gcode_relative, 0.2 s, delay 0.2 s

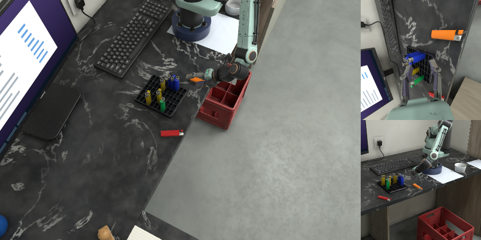R 312 162 96, -1 -71 -70, -26 68 -69, 41. Camera 905 399 991, -42 -21 -88, -45 89 0

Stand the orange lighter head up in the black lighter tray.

G91 G1 X-16.2 Y10.1 Z-8.7 A1.0 B13.4 C12.8 S41.2
